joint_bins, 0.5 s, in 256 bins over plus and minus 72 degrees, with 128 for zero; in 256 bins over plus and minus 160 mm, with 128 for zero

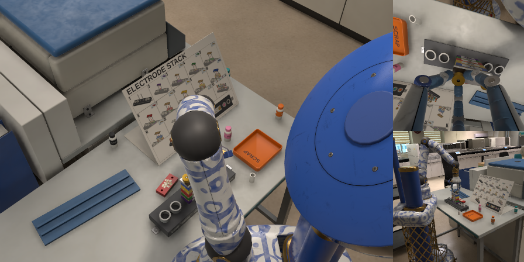R joints 23 13 -66 130 17 46 -124, 99 -319 1007, 0 0 -100, 91 40 0, 24, tips 0 -20 147, 17 10 147, -17 10 147. Torso joints 575. Base. Camera 173 466 2111, -5 -64 -77, -100 8 0

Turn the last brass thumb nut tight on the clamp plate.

120 133 118 128 136 130 160 12 128 132 126 123 126 125 133 125 125 128 128 128 128
